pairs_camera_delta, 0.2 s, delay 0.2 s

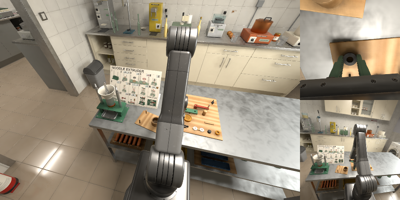R 185 169 880, 0 71 71, 25 -68 68, 31. Base. Head 13 45. Camera 762, 0 -71 -71

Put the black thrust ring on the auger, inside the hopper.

position x=-2 y=-12 z=-10 rotation rx=+0.1 ry=+0.0 rz=+0.0 grip=-2 | base forward=+0 left=+0 turn_left=+0.0
